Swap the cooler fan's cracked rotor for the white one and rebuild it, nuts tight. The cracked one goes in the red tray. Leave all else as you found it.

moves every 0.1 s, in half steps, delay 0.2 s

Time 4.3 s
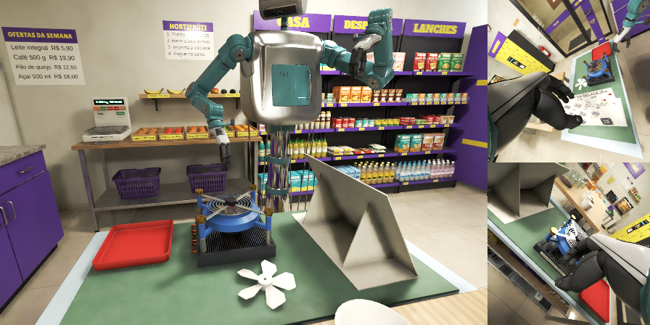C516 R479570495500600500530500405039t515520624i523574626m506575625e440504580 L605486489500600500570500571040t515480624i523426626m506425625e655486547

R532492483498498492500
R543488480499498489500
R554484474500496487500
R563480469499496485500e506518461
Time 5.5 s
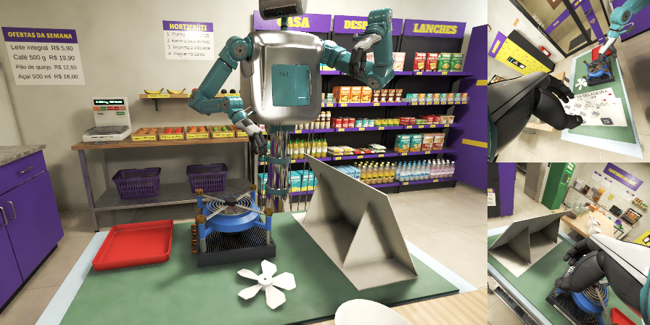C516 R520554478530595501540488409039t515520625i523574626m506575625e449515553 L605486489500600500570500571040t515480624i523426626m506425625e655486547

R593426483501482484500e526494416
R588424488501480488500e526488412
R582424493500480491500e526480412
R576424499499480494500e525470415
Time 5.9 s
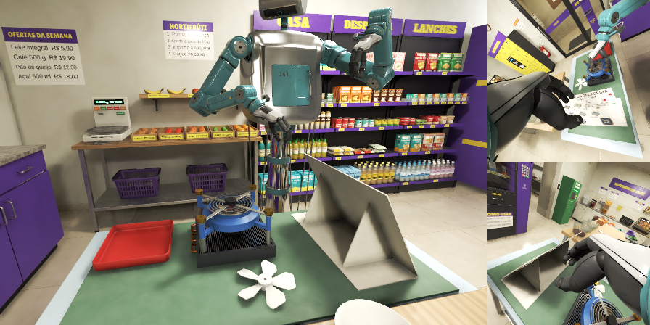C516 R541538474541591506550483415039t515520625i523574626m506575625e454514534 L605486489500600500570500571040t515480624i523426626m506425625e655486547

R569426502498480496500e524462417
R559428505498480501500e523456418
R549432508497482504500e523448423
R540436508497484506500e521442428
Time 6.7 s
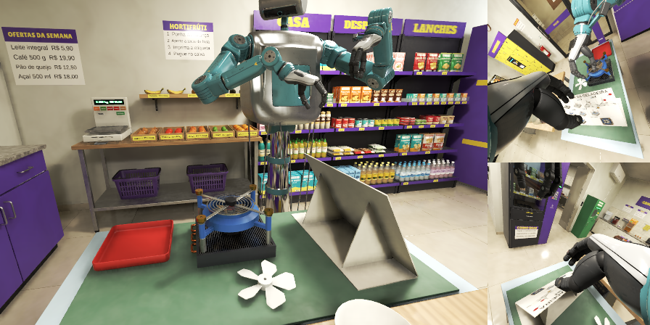C516 R565509477535593513571483432039t515520625i523574626m506575625e465493502 L605486489500600500570500571040t515480624i523426626m506425625e655486547

R501460502495496516500e506426461
R496462500495498516500e507426467
R493464499495500516500e507430474
R491466496495502516500e507432478
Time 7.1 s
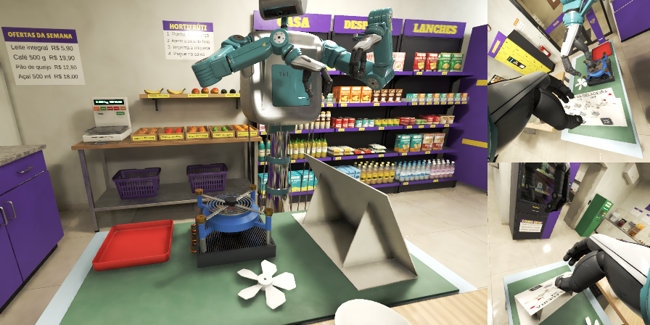C516 R566500478523597510576489436039t515520625i523574626m506575625e467477493 L605486489500600500570500571040t515480624i523426626m506425625e655486547

R488470495494502514500e505434484
R484474495494504514500e499442489
R483474493494506514500e503448492
R485476492495506512500e502452495
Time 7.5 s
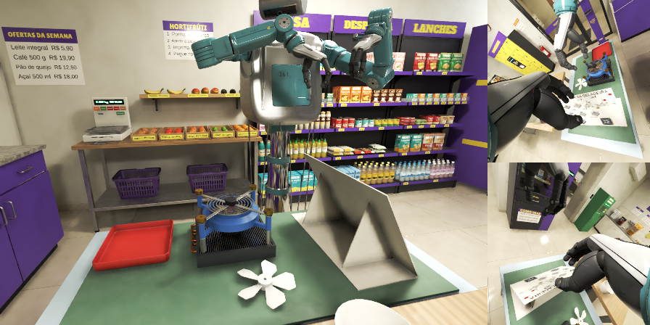C516 R563494477512599506576495435039t515520625i523574626m506575625e467464489 L605486489500600500570500571040t515480624i523426626m506425625e655486547

R486478494496504509500e499456498
R486482494496504509500e496460500
R488486495497504506500e500472500
R491490496498504505500e500480500
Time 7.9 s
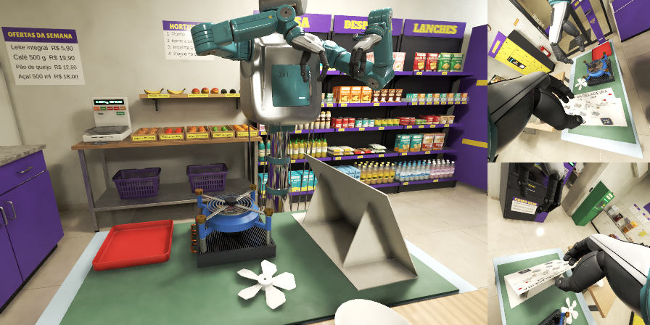C516 R559489475504600502573498432039t515520625i523574626m506575625e467454489 L605486489500600500570500571040t515480624i523426626m506425625e655486547

R494492497499504503500e500484500
R497494499499502503500
R498498501
hold
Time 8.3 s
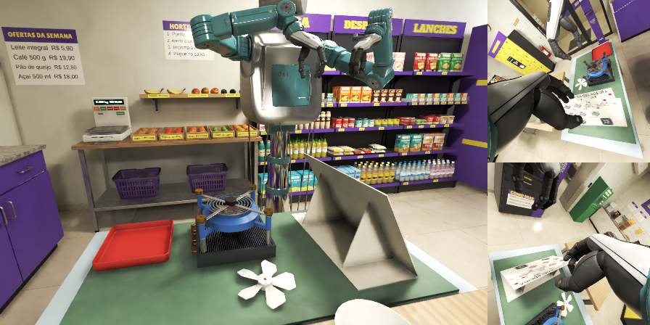C516 R557486474500600500571500430039t515520625i523574626m506575625e467450489 L605486489500600500570500571040t515480624i523426626m506425625e655486547

hold
hold
B500498500
B499490499
B499480497
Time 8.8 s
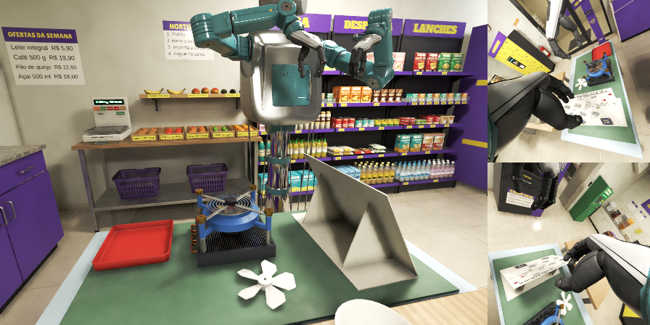C516 R557486474500600500571500430039t515520625i523574626m506575625e467450489 L605486489500600500570500571040t515480624i523426626m506425625e654486547

B498469495
B497460494
B497452493
B497445492
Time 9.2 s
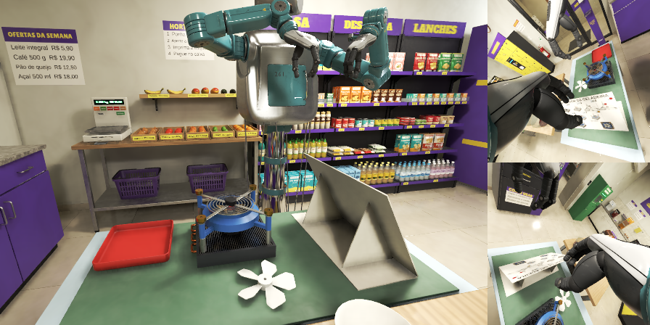C516 R546486472499600500571500429039t515520625i523574626m506575625e453450487 L594486486499600500571501571040t515480625i523426626m506425625e642486542

B496440491
B496437491
B496435491
B495435490
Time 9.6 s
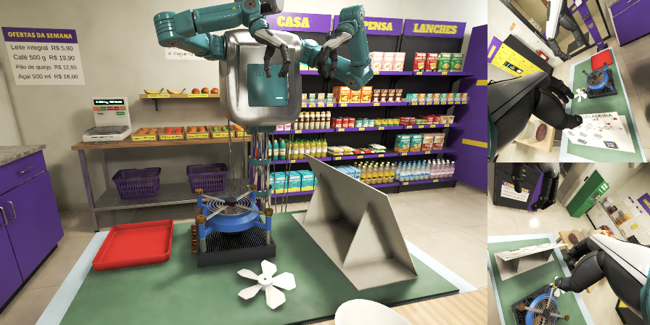C516 R519486466500600500569500427039t515520625i523574626m506575625e425450483 L567486479500600500573500569040t515480624i523426626m506425625e615486534

B495437490
B496440491
B497445492
B497452493
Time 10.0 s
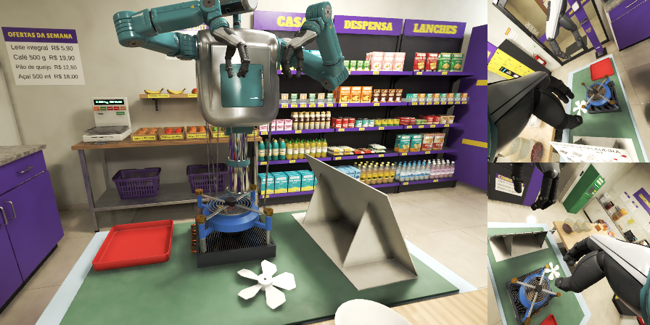C516 R487486460500600500567500425039t515520625i523574626m506575625e395450480 L535486472500600500575500567040t515480624i523426626m506425625e586486525

B497460494
B498469496
B499478497
B500488498
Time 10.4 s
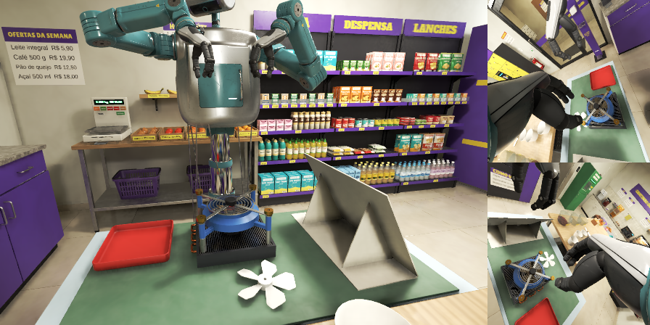C516 R464486456500600500565500424039t515520625i523574626m506575625e375450479 L513486467500600500576500565040t515480624i523426626m506425625e566486520

hold
hold
hold
hold
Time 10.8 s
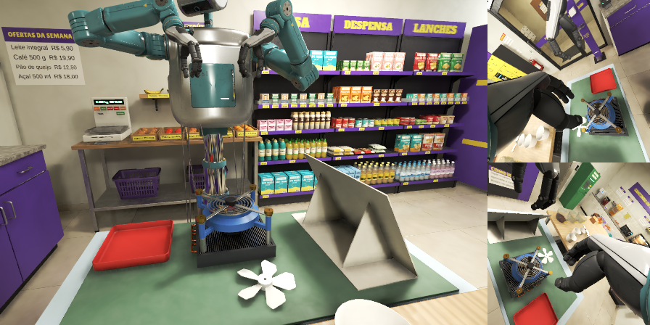C516 R459486455500600500565500424039t515520625i523574626m506575625e371450478 L508486466500600500576500565040t515480624i523426626m506425625e563486519

hold
hold
hold
hold
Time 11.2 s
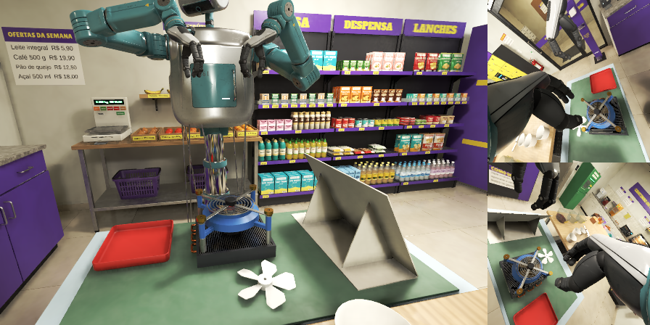C516 R459486456500600500565500424039t515520625i523574626m506575625e371450478 L508486466500600500576500565040t515480624i523426626m506425625e563486519

hold
hold
hold
R500504500 L500504500
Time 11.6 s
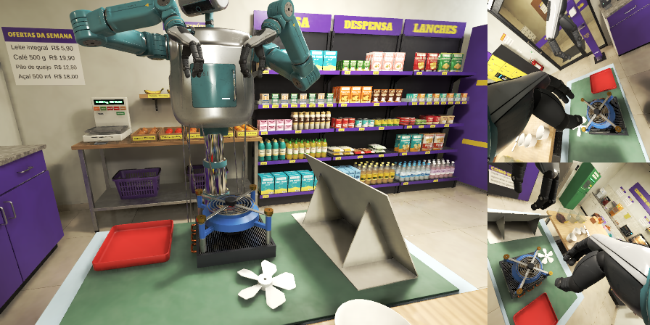C516 R460486456500600500565500424039t515520625i523574626m506575625e371450478 L509486466500600500576500565040t515480624i523426626m506425625e563486519

R500510500e502520499 L500510500e503508501
R500518500e503534498 L500518500e504514500
R500526500e505542497 L500524500e504522500
R502530499e505544497 L500532500e504528500
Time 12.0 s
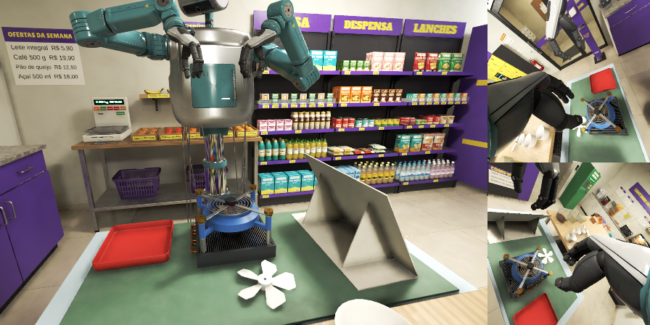C516 R460488456500600500565500424039t515520625i523574626m506575625e372454478 L508488466500600500576500565040t515480624i523426626m506425625e564488519

R500538500e502550496 L500538500e504536500
R500544500e502554496 L500544500e504540500
R500550500e502558496 L500550500e506544501
R500552500e502560496 L502554499e506546501
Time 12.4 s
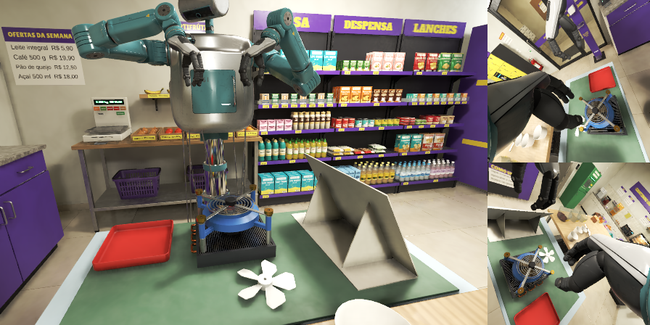C516 R460495456500600500565500424039t515520625i523574626m506575625e372465478 L509495466500600500576500565040t515480624i523426626m506425625e565495519

R500550500e502558496 L502550499e504546500
R502546499e502554496 L500546500e503544498
R502542499e502552496 L500542500e502542496
R500542500e502550496 L500542500e502542496
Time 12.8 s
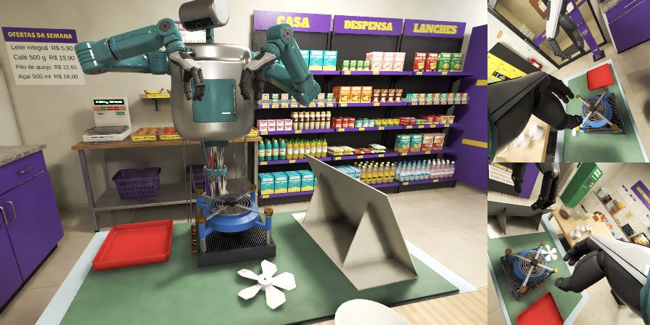C516 R460506456500600500565500424039t515520625i523574626m506575625e373477477 L509506466500600500576500565040t515480624i523426626m506425625e566505519

R500544500e502550496 L500542500e502542496
R500542500e501548494 L500542500e502540496
R500538500e501546494 L500540500e504540495
R500540500e503548493 L500542500e504542495
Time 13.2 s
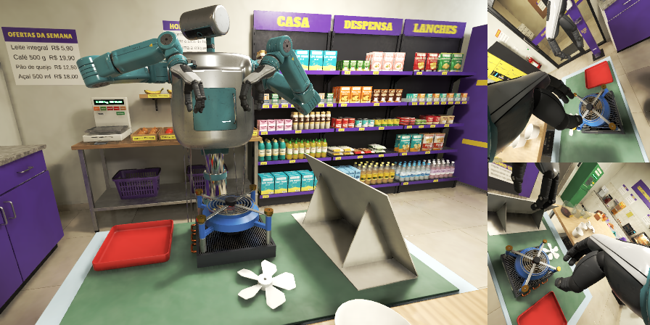C516 R460516455500600500565500424039t515520625i523574626m506575625e373488476 L509516466500600500576500565040t515480624i523426626m506425625e567515519

R500546500e503552493 L500544500e504544495
R500548500e503554493 L499546498e504544495
R500544500e503550493 L499544498e503544493
R500544500e503550493 L500544500e504544495
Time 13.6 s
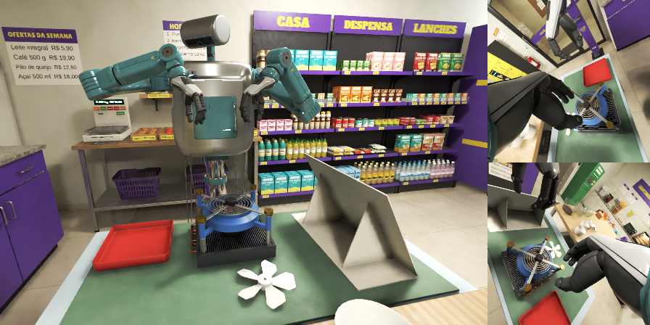C516 R460525455500600500565500424039t515520625i523574626m506575625e374499474 L509525466500600500576500565040t515480625i523426626m506425625e567524518

R500544500e503550493 L500542500e504544495
R500542500e505548492 L500542500e504542495
R500540500e503546491 L500540500e503542493
R500542500e503548491 L500544500e506544494
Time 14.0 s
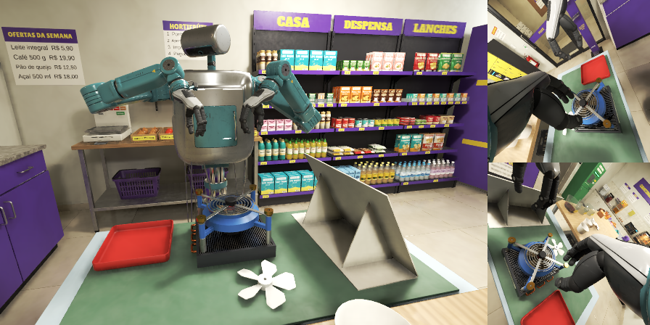C516 R460534455500600500565500424039t515520625i523574626m506575625e374510473 L508534466500600500576500565040t515480624i523426626m506425625e568533517

R500546500e503552491 L502546499e506546494
R501544497e503550491 L502542499e505544492
R502542499e503550491 L500542500e505542492
R500540500e505548490 L500540500e505542492
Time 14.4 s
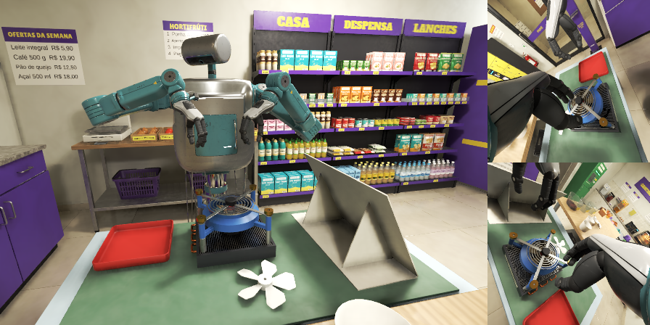C516 R460544455500600500565500424039t515520625i523574626m506575625e374520471 L509544466500600500576500565040t515480624i523426626m506425625e569543515

R498542501503500501500e503548491 L500542500503500501500e503542491
R500542500e503548491 L500542500e505542492
R500542500500500500500e503548491 L500542500500500500500e506542494
R500540500e502546489 L500540500e506542491
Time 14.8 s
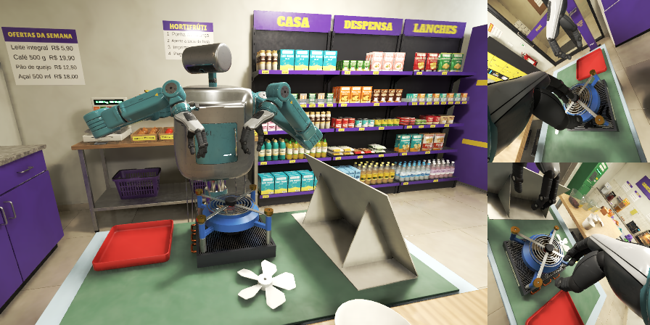C516 R460553455500600501565501424039t515520625i523574626m506575625e375531469 L509553466500600501576500565040t515480625i523426626m506425625e570552514

R500542500e504548488 L500542500e506542491
R500540500e506548487 L500540500e505542490
R500540500e506550487 L500540500e505542490
R500542500e506550487 L500542500e508542490
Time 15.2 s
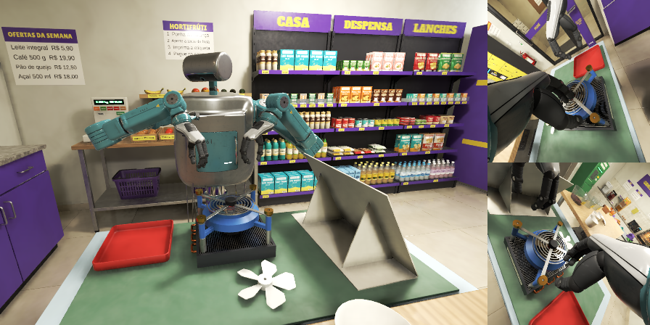C516 R460562455500600501565501424039t515520625i523574626m506575625e376541466 L509562466500600500576500565040t515480625i523426626m506425625e572561512

R500542500e506550487 L500542500e508542490
R500540500e506550487 L500540500e507542488
R500536500e507548486 L498536501e506538487
R501532502e509544485 L498532501e507534486
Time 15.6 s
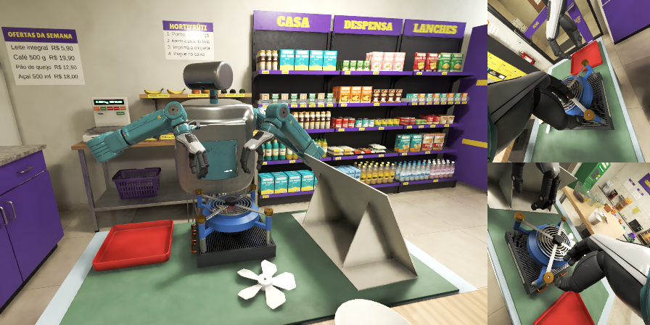C516 R460570455500600501565501424039t515520625i523574626m506575625e377552464 L509570466500600500576500565040t515480624i523426626m506425625e573570510

R501524502e509536485 L500524500e507528486
R500516500e507526488 L501516502e506518491
R500508500e504516495 L500508500e505508497
Re502508499 L500504500500500500500e503500501
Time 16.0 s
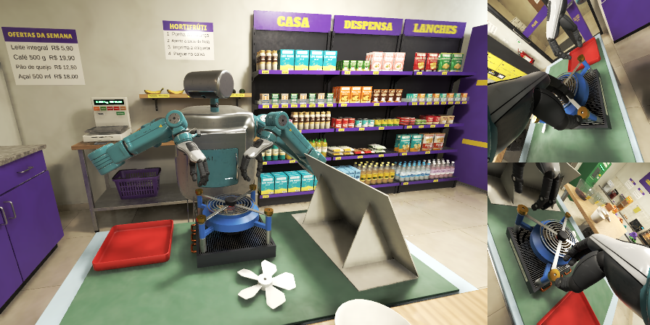C516 R460576456500600501565501424039t515520625i523574626m506575625e379560461 L509576466500600500576500565040t515480624i523426626m506425625e575576507

hold
L500502500
hold
hold
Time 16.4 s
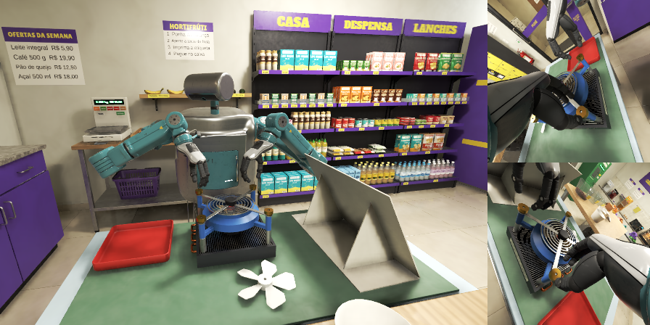C516 R460577456500600501565501424039t515520625i523574626m506575625e379561460 L508577466500600500576500565040t515480625i523426626m506425625e575576507

E505499
E526494
E557487
E590480
E614474
E622472
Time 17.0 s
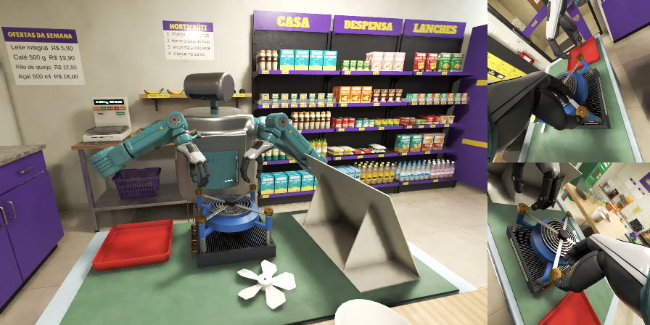C516 R460577456500600501565501424039t515520625i523574626m506575625e379561460 L509577466500600500576500565040t515480625i523426626m506425625e575576507

E613475
R500500500498500500500 E587481
E552488
hold
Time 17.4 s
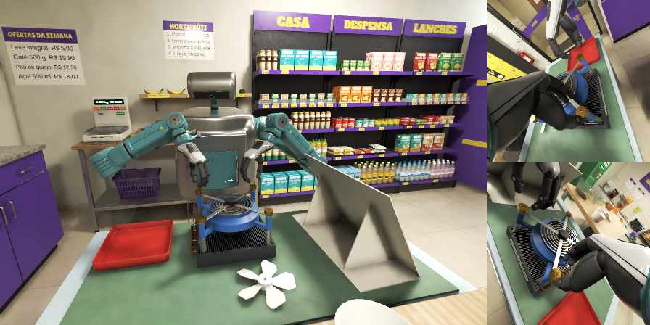C516 R460577456500600501565501424039t515520625i523574626m506575625e379561460 L509577466500600500576500565040t515480624i523426626m506425625e575576507

hold
hold
hold
hold
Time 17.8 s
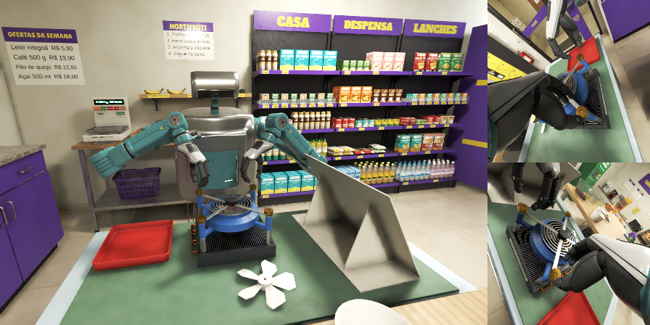C516 R460577456500600500565500424039t515520625i523574626m506575625e380561460 L509577466500600500576500565040t515480625i523426626m506425625e575576507

hold
R500502500 L500502500
R500506500 L502506500
R500510500 L502510500
R500512502 L502512502
R502512502 L500512502
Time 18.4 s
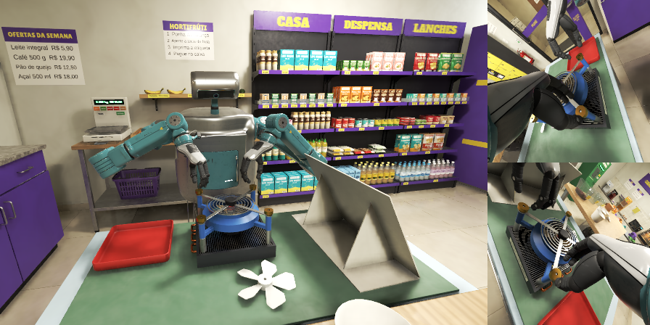C516 R460578456500600500565500424039t515520625i523574626m506575625e379561461 L509578466500600500576500565040t515480624i523426626m506425625e575577508

R502512502 L500510500
R502512500500500498500 L502512500
R500512500 L502512500498502500500
R500512500 L502512500
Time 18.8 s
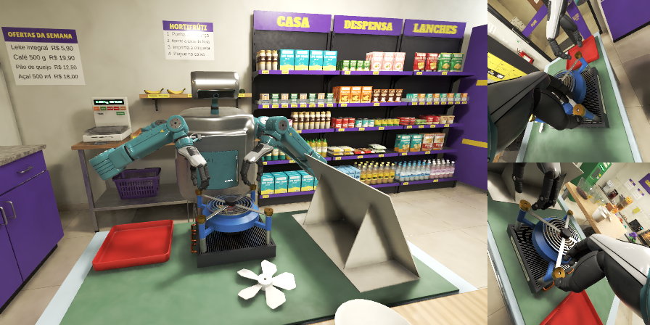C516 R460581456500600500565500424039t515520625i523574626m506575625e379563461 L509581467500600500576500565040t515480624i523426626m506425625e576578509

R502512502 L502510500
R502512502 L502512500
R500512500 L500512500
R500512500 L500512500
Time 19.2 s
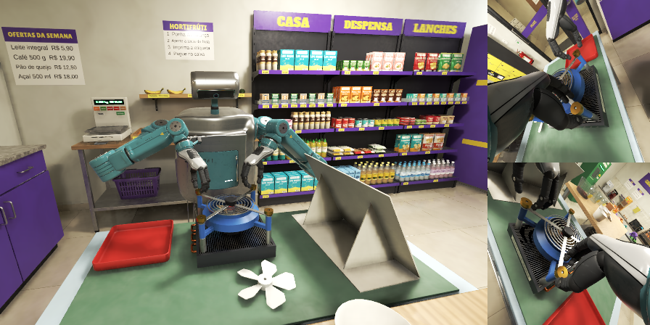C516 R460583456500600500565500424039t515520625i523574626m506575625e378565462 L509583467500600499577501564040t515480625i523426626m506425625e576579511

R500510500 L500512500
R500510500 L500512500
R500512500 L500512500
R500512500 L500512500
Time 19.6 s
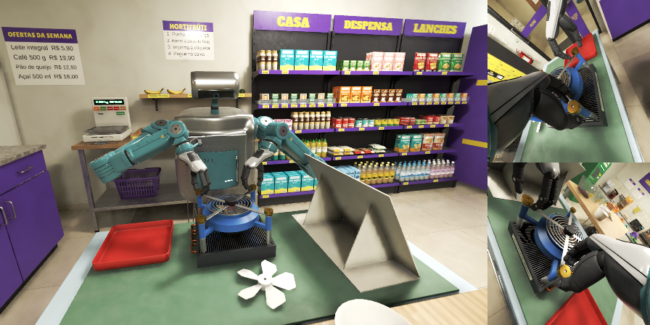C516 R460585456500600500565500424039t515520625i523574626m506575625e378566463 L509586467500600499577501564040t515480625i523426626m506425625e576581512

R500500500 L500500500
Ri501500500
hold
Lm501500500
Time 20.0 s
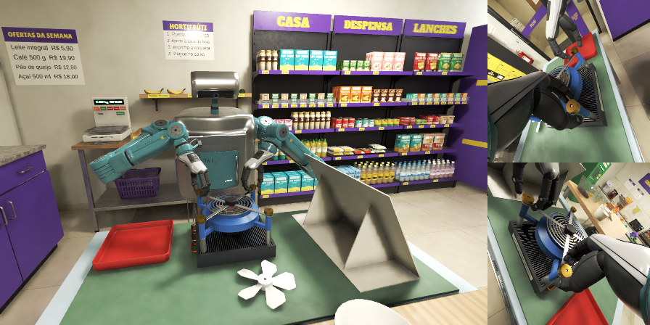C516 R460586456501600500565500424039t515520625i524574626m506575625e377566463 L509586466500600499577501564040t515480625i523426626m506425625e577581513

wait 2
R500498498t500502500i500498500m500498500 L500498500502498498500t500498500i500503500m500502500
R502496498t500505500i500495500m500495500 L502494500t500495500i500506500m500505500
R502498498502500500500t500505500i500495500m500495500 Lt500495500
Rt500505500i500495500m500495500 Lt500495500i500506500m500505500
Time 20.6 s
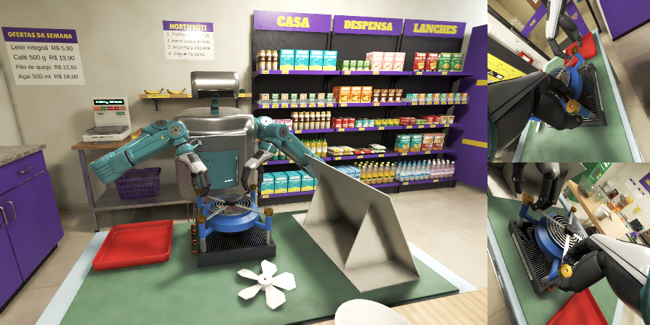C516 R460586456500600500565500424037t515521625i524573625m506573625e378566462 L509586467500600500576500565037t516479625i523427626m507427625e576580512

Rt499500500i500495500m500495500 Lt500496500i500506500m500505500
R500498500t500499500i500495500m500495500 Lt499496500i500501500m500505500
Ri500494500m500495500 Lt499495500m500505500
R500500500500494500500i500494500m500495500 L500500502500492500500t500495500i500500499m499500500
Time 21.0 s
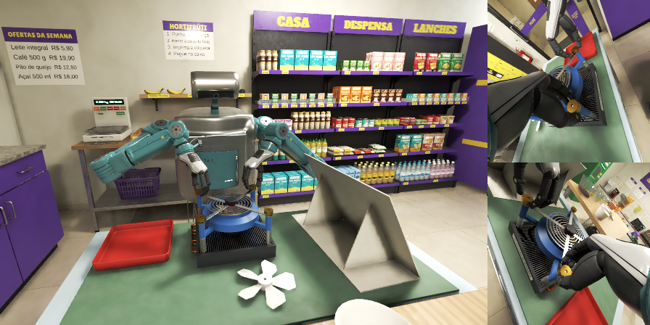C516 R460585456500600501565501424028t515523625i524566626m506567625e378566462 L509585467500600500576499565026t516473625i524433626m507433625e576580512

R500502500500462500500i500494500m500495500 L500502502500456500500t500499499i500503499m500501499
R500502500500426500500i499494500m500495500 L500502502500414500500t501489496i499509498m500507497e495488485
R498500500500410500500i499494500m500500499 L498500500500394500500t503478492i498514496m499512495e497454465
R498500500500408498500t500509498i499496498m500497498 L500498500500392500500t504471489i498517495m499516494e493424447
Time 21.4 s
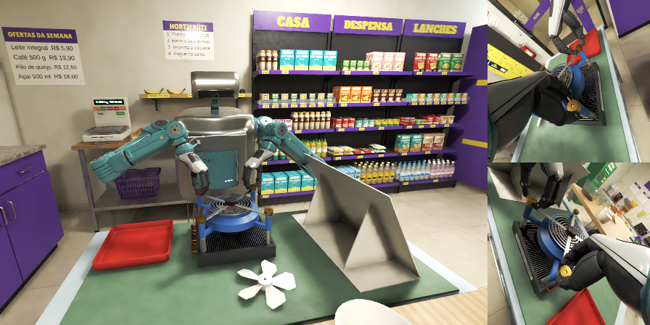C516 R461585456500600501578501437023t516522625i524559626m506561626e374566464 L509586467501600501560499580022t515471624i524433625m507434625e576580510

R500500500500414498500t501520495i498490496m500492496 L500498500500400500500t504471488m499514494e480416439
R498500500500422498500t502530490i497485493m499487494 L498498500500410500500m500513495e474400439
R500500498500422500500t502532489i496483493m499486494 L500498498500430500500e479396453
R500500498500414500500i496482493 L502498498500462500500t505471488
